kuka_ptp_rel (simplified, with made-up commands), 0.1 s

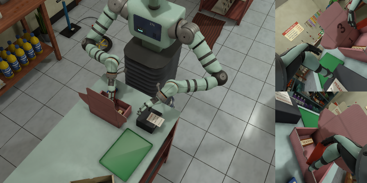R joints 48 26 -51 109 55 -100 74, 457 -9 927, 3 -4 -100, 90 44 1, 75, tips 12 -8 104, 18 80 106, 4 80 106. L joints 16 61 -28 124 36 -46 56, 472 221 954, 37 -21 -90, -85 31 -42, 75, tips 13 4 105, 18 -83 106, 3 -83 106. Torso joints 297. Base. Camera 1151 578 2180, -51 -30 -80, -53 85 2

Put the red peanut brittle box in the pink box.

R: PTP_REL {A1 0.34, A2 -1.89, A3 0.33, A4 -1.87, A5 -0.79, A6 -1.96, A7 3.42}
R: GRIP(60.5)
L: GRIP(74.2)
